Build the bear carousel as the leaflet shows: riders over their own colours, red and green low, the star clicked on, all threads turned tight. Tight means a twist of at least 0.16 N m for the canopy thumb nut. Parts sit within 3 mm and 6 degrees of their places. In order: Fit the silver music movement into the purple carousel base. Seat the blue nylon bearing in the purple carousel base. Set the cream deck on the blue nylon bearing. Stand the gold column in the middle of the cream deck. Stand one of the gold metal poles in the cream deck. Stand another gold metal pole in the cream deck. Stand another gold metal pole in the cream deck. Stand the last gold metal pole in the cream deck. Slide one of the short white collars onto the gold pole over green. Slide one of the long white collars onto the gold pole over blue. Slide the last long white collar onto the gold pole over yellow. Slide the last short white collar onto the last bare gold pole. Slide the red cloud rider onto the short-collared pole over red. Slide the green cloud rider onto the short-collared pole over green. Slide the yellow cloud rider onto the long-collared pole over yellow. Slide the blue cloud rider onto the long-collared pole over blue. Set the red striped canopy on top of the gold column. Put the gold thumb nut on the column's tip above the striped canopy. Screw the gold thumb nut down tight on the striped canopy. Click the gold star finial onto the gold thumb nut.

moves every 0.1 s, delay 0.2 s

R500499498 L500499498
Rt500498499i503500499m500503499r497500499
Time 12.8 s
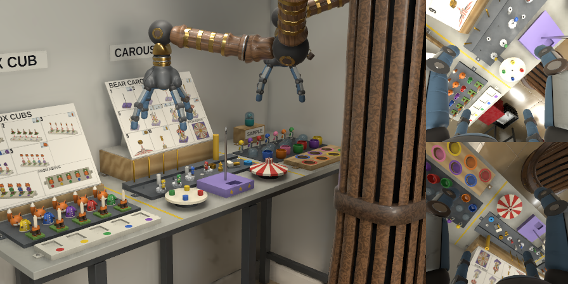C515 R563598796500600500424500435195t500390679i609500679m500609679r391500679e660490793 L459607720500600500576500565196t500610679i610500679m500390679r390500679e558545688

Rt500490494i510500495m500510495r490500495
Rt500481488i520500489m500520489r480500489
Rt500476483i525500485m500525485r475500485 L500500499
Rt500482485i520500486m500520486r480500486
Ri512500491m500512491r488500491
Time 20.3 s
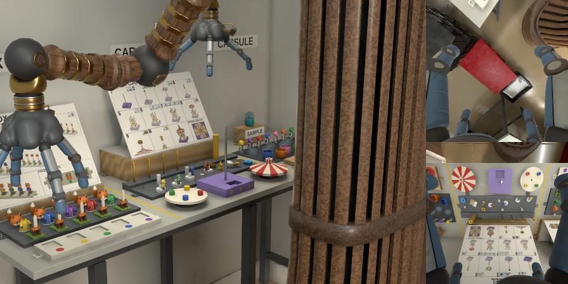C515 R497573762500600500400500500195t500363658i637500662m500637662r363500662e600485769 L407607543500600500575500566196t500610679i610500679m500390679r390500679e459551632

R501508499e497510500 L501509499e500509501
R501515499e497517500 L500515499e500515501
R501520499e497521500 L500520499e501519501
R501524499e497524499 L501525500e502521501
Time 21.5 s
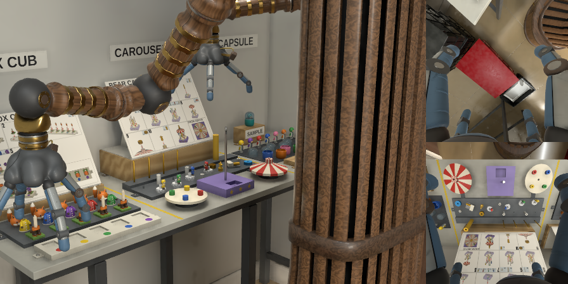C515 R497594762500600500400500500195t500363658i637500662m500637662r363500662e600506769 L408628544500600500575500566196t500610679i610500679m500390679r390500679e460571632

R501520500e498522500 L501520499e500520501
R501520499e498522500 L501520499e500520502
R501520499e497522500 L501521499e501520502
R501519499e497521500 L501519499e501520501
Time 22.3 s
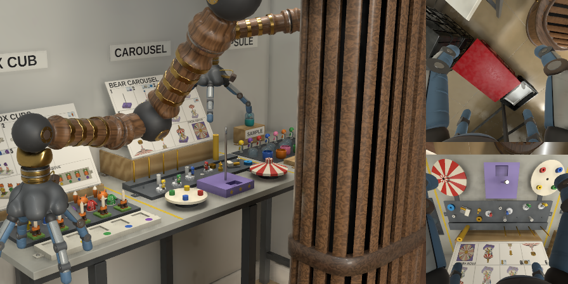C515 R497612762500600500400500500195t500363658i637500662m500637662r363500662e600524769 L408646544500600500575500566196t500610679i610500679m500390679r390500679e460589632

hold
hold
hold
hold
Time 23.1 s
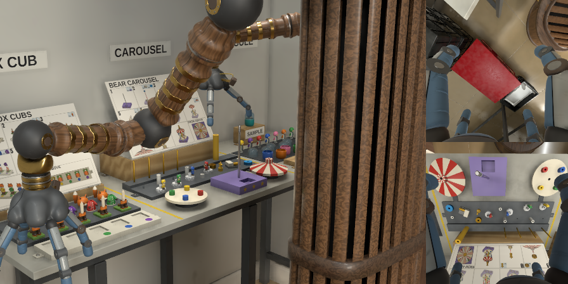C515 R497614762500600500400500500195t500363659i637500662m500637662r363500662e601527769 L408649544500600500575500566196t500610679i610500679m500390679r390500679e460593632

R513507519494485504500t500510508i490500507m500490507r510500507
R514513523493482505500t500510507i488500508m500488508r512500508
R515518525492480506500t500511506i486500508m500486508r514500508e513517496
R514521525491479505500t500510506i487500506m500487506r513500506e505517496
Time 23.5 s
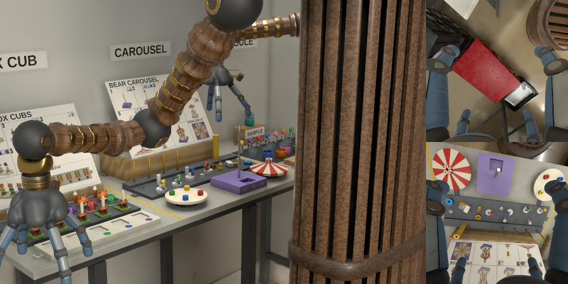C515 R501613769496600493402495483195t500376671i624500671m500624671r376500671e607528769 L408649544500600500575500566196t500610679i610500679m500390679r390500679e460593632

R514523524490479504500t500508503i487500503m500487503r513500503e494517497
R513523523490479503500t500507502i489500501m500489501r511500501
R512523523491478502500t500506500i488500500m500488500r512500500
R512523523491478501500t500505500i488500500m500488500r512500500
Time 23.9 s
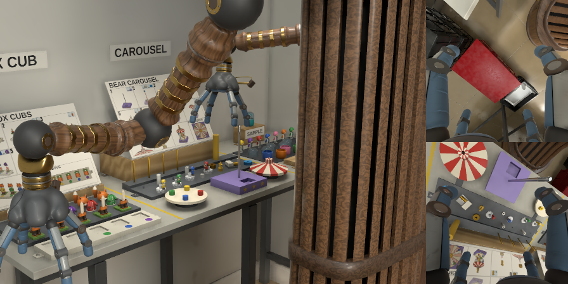C515 R507622779493597476413483454195t500389678i608500678m500608678r392500679e611535768 L408649544500600500575500566196t500610679i610500679m500390679r390500679e460593632

R511524521491479500500t500506500i488500500m500488500r512500500
R510523520492481499500t500510500i488500500m500488500r512500500
R509520516493483498500t500511500i487500500m500488500r512500500
R508517513494485498500t500511500i487500500m500488500r512500500
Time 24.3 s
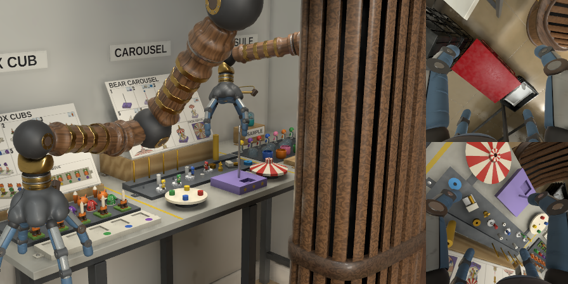C515 R512633790501592460433472432177t500397679i593500679m500593679r407500679e599542766 L408649544500600500575500566196t500610679i610500679m500390679r390500679e460593632

R506516511495486498500t500510500i487500500m500488500r512500500
R505515509498490498500t500510500i488500500m500487500r513500500
R504512506500494498500t500510500i488500500m500488500r512500500
R503506503t500510500i488500500m500488500r512500500
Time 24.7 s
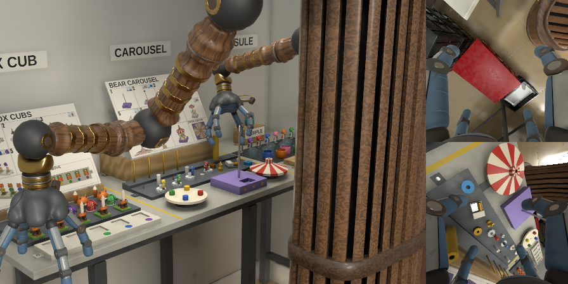C515 R516641796513586451450463422149t500410679i578500679m500579679r421500679e579546762 L408649544500600500575500566196t500610679i610500679m500390679r390500679e460593632

Rt500510500i488500500m500488500r512500500
Rt500511500i488500500m500488500r512500500
Rt500511500i495500500m500495500r505500500
Rt500512500i495500500m500495500r505500500
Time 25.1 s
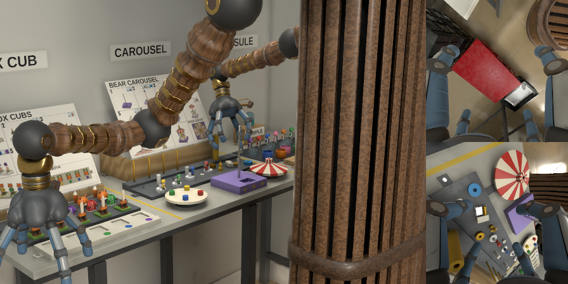C515 R517645798517586451453463420122t500423679i564500679m500565679r435500679e571548759 L408649544500600500575500566196t500610679i610500679m500390679r390500679e460593632

R501499498t500512500m500497500r503500500 L500500499
Rt500507500i499500500m500499500r501500500
Rt500507499i487500498m500487498r513500498
R502499498t500502500i499500500m500499500r501500500
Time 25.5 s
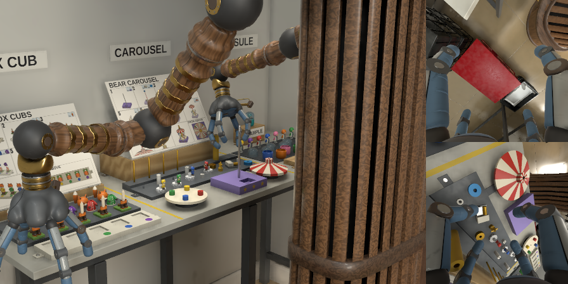C515 R517645798517586452453464419101t500437679i557500679m500557679r443500679e571548759 L408649544500600500575500566196t500610679i610500679m500390679r390500679e460593632

R505506493t500503499i496500499m500496499r504500499
R508516485500499501500t500502501i506500501m500505501r495500501
R510521481e514511500
R511521481e512510500
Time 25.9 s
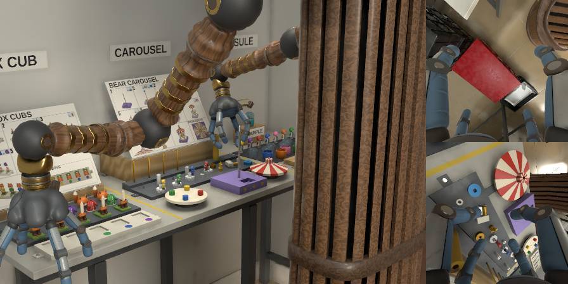C515 R518646797517586452453464419090t500443678i552500678m500552678r448500678e573548759 L407649544500600500575500566196t500610679i610500679m500390679r390500679e460593632

R509519487500499500500
R504518494
R501513498
R500508498t500502500i499500500m500499500r501500500
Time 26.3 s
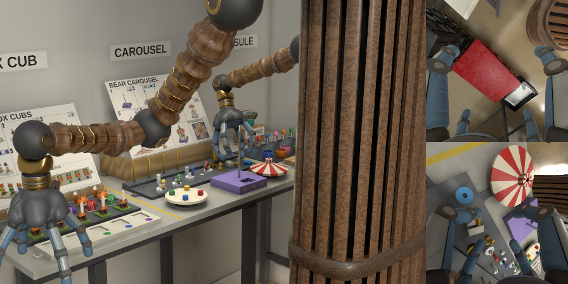C515 R522656790518586452455464418091t500445679i556500679m500555679r445500679e580553759 L408649544500600500575500566196t500610679i610500679m500390679r390500679e460593632

R501504498t500507500i493500500m500493500r507500500
R502503499t500513500i488500500m500488500r512500500
Rt500513500i488500500m500488500r512500500
Rt500512500i488500500m500488500r512500500
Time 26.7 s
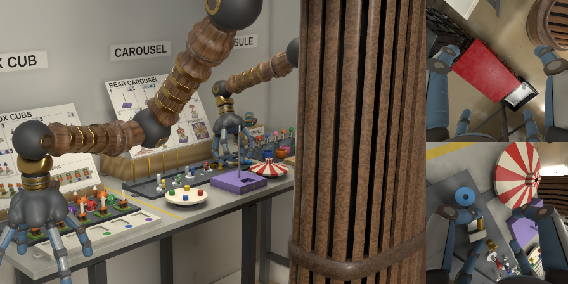C515 R521660790518586452455463418087t500447679i554500679m500554679r446500679e577555757 L407649544500600500575500566196t500610679i610500679m500390679r390500679e460593632

Rt500501499i499500499m500499499r502499499
Rt500503498i497500498m500497498r507497497
Rt500504497i496500497m500496497r509496496
hold
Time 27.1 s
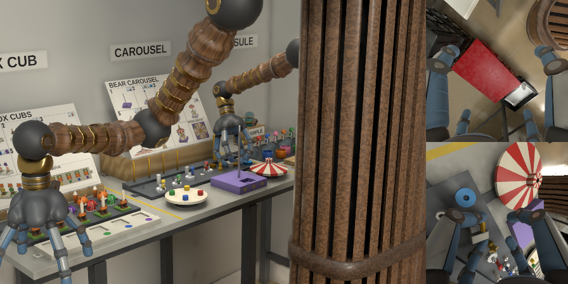C515 R522661790518586452455464418064t500458680i541500679m500541679r454503680e577556757 L408649544500600500575500566196t500610679i610500679m500390679r390500679e460593632

Rt500507498i495500499m500495499r510496498
Rt500507498
hold
Rr509494497
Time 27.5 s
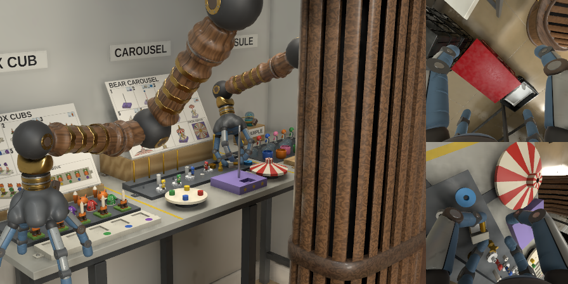C515 R522661790518586452455464418061t500457679i538500676m500537676r456503678e577556757 L408649544500600500575500566196t500610679i610500679m500390679r390500679e460593632

hold
hold
R500499498
hold
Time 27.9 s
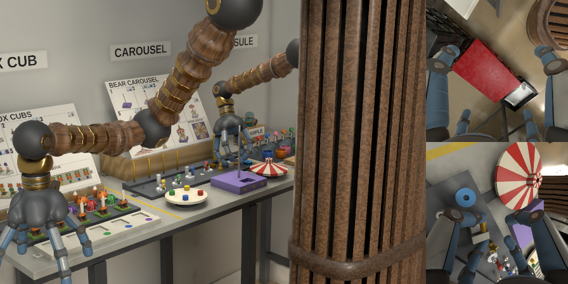C515 R522661790518586452455464418058t500458679i536500676m500536676r457503679e577556757 L408649544500600500575500566196t500610679i610500679m500390679r390500679e460593632

hold
hold
R501487498r509492497
R503476496500502500500
R510474491500512500500e538491512
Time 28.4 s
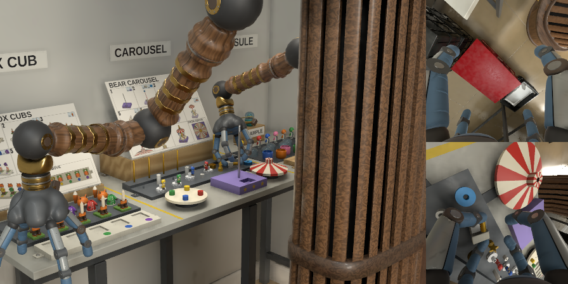C515 R521661790518586452455464418058t500458679i536500676m500536676r457503679e576556757 L408649544500600500575500566196t500610679i610500679m500390679r390500679e460593632

R516477484500522500500e557496511
R520479480499528500500e566501505
R519481476498531500500e567506498
R516483474498532500500e565508492
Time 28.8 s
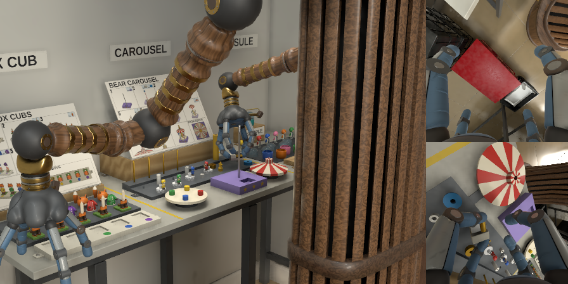C515 R524651786510586451441465427058t500458679i536500676m500536676r456503679e596552762 L407649544500600500575500566196t500610679i610500679m500390679r390500679e460593632

R513483473498533500500e562509487
R510482472498533500500e558509483
R507483471498532500500e554509479
R504483470498532500500e548510477
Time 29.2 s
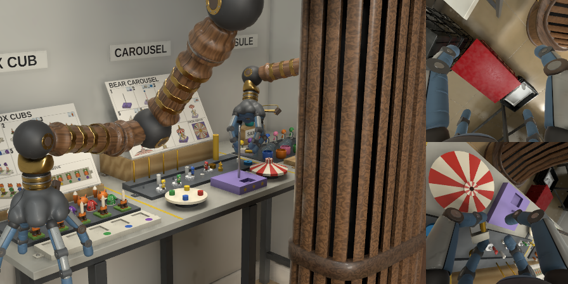C515 R531644775487586451414465463058t500458679i536500676m500536676r456503679e627554759 L408649544500600500575500566196t500610679i610500679m500390679r390500679e460593632

R501483469498532500500e544509476
R498483469498531500500e538509476
R495484470498531500500e532509477
R491486471498531501500e524513477
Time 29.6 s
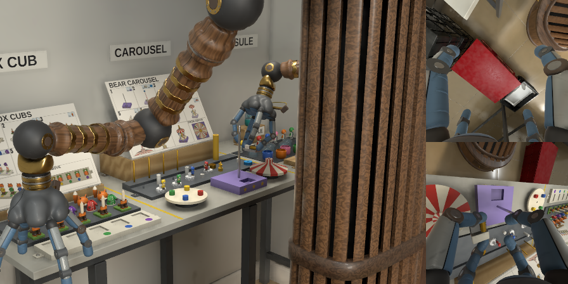C515 R532637763465586462406466508058t500458679i536500676m500536676r456503679e650557749 L408649544500600500575500566196t500610679i610500679m500390679r390500679e460593632

R488488471498530501500e516524473
R484490473498530501500e507530474
R482493474499530501500e498532476
R480499475499530500500
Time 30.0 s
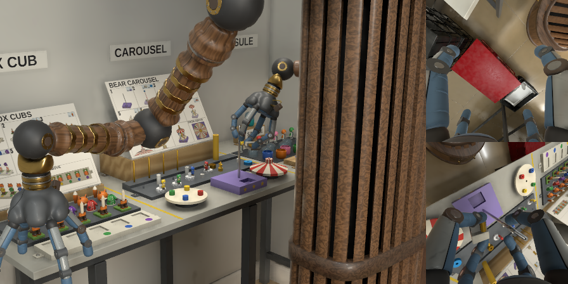C515 R527631751451585480421467551058t500458679i536500676m500536676r456503679e662564738 L408649544500600500575500566196t500610679i610500679m500390679r390500679e460593632

R478506477499531501500
R481516483499532501500
R485525488499532501500
R489531491499531501500
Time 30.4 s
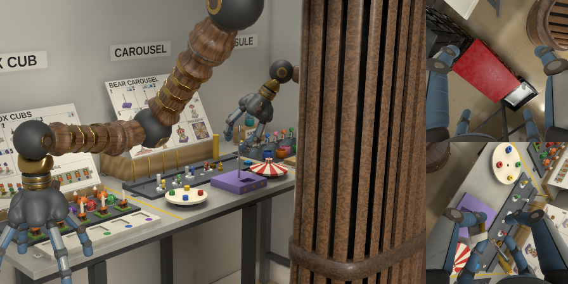C515 R519630742447585503453467582058t500458679i536500676m500536676r454501679e659580725 L408649544500600500575500566196t500610679i610500679m500390679r390500679e460593632

R493533493499531501500e479531468
R498531494500524500500r511499497e488511491
R500535494500514500500e495506494
R502527496499507501500e500506492
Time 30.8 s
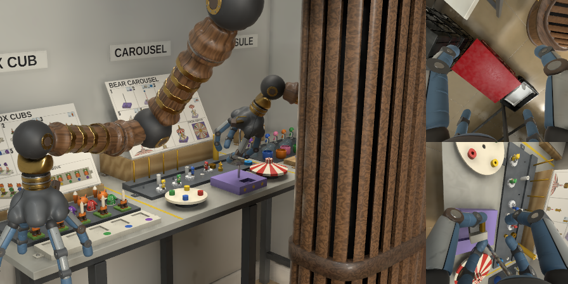C515 R514640740453584527497468595061t500458679i536500676m502539677r454502679e649599709 L408649544500600500575500566196t500610679i610500679m500390679r390500679e460593632

R500526496
R500499504501500502500
hold
hold
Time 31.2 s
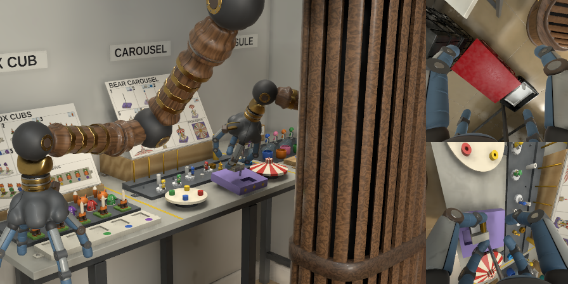C515 R514646738462587531506468595057t500458679i536500676m500535676r457505679e643601710 L408650543500600500575500566196t500610679i610500679m500390679r390500679e460593632

R505500500500500504500
hold
R502501500
R500501499
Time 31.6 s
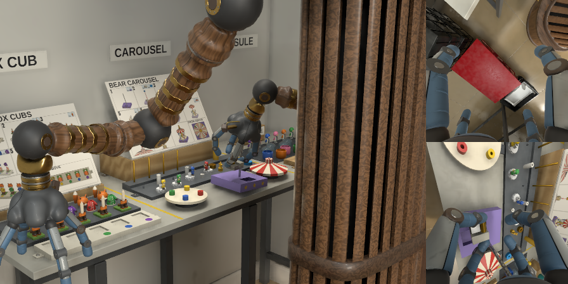C515 R514643740460586532506467594057t500459679i536500676m501535676r457505679e645600710 L407649544500600500575500566196t500610679i610500679m500390679r390500679e460593632

R500500497
R500499496
R500499496
R499499496
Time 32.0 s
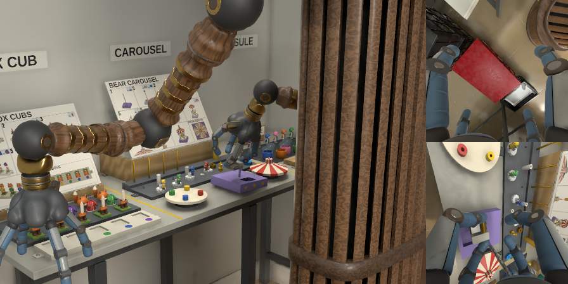C515 R513643739459585533507467594057t500459679i536500676m501535676r457505679e645600710 L407649544500600500575500566196t500610679i610500679m500390679r390500679e460593632

R499499496m498501500r508494497
R499499496
R499499496
R498498495
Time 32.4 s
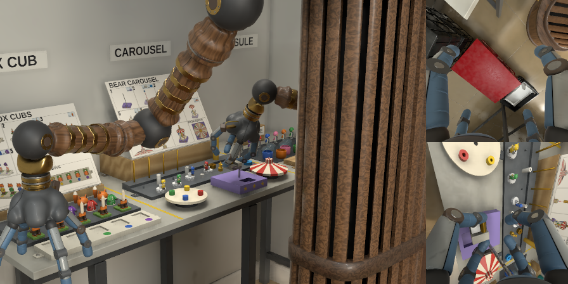C515 R512642738459585532507467594057t500458679i536500676m501535676r457505678e644601709 L408649544500600500575500566196t500610679i610500679m500390679r390500679e460593632

R498498495
Rm501500500r507494498
R501500498
hold
